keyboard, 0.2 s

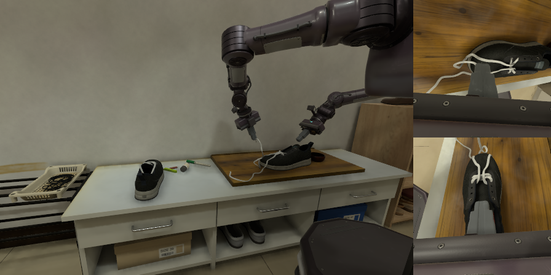R 482 252 976, -71 64 -28, -36 0 93, 0. L 238 238 938, 42 90 14, 85 -44 29, 0. Base. Camera 808, 1 25 97, 100 -2 0

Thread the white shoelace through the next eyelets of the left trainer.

L> a39 r1 s5 i3 e1 j3
